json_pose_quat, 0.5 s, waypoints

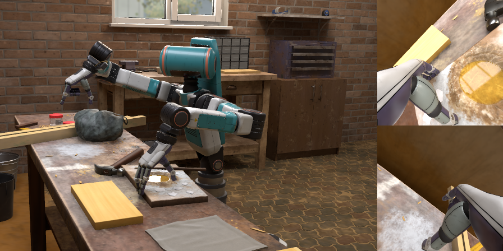R 624 14 204, 0 0 -100, 100 0 0, 65, tips 15 -10 122, 16 103 119, 7 37 87, -9 31 78, -18 32 71. L 503 584 36, -26 2 -97, -96 6 26, 93, tips 15 10 122, 21 -104 119, 4 -106 123, -13 -106 119, -28 -102 98. Camera 1029 1916 525, -42 -88 -21, -91 42 3
{"right": {"position": [0.624, 0.014, 0.204], "rotation": [0.001, -0.707, -0.707, 0.001], "gripper": 0.065, "thumb": [0.015, -0.010, 0.122], "index": [0.016, 0.103, 0.119], "middle": [0.007, 0.037, 0.087], "ring": [-0.009, 0.031, 0.078], "little": [-0.018, 0.032, 0.071]}, "left": {"position": [0.503, 0.584, 0.036], "rotation": [0.088, 0.680, -0.722, -0.096], "gripper": 0.093, "thumb": [0.015, 0.010, 0.122], "index": [0.021, -0.104, 0.119], "middle": [0.004, -0.106, 0.123], "ring": [-0.013, -0.106, 0.119], "little": [-0.028, -0.102, 0.098]}}

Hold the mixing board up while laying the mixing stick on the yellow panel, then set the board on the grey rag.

{"right": {"position": [0.624, 0.014, 0.205], "rotation": [0.001, -0.707, -0.707, 0.000], "middle": [0.006, 0.037, 0.088]}, "left": {"position": [0.459, 0.588, 0.035], "rotation": [0.096, 0.727, -0.675, -0.087], "index": [0.021, -0.103, 0.119], "middle": [0.004, -0.105, 0.123]}}
